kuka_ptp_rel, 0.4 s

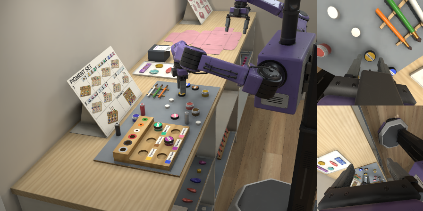R joints 138 89 68 105 71 134 69, 401 -393 236, 2 39 -92, -100 6 0, 94. L joints 108 14 65 81 -43 -88 125, 536 28 48, 0 0 -100, 64 -77 0, 49. Torso joints 669. Base. Camera -207 1497 885, 45 -75 -49, -87 -49 -6

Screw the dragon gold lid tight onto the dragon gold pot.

R: PTP_REL {A1 0.06, A2 -0.01, A3 0.05, A4 0.01, A5 -0.05, A6 0.13, A7 -0.02}
L: PTP_REL {A1 -1.80, A2 -0.05, A3 -0.44, A4 0.03, A5 -2.19, A6 1.73, A7 -0.25}
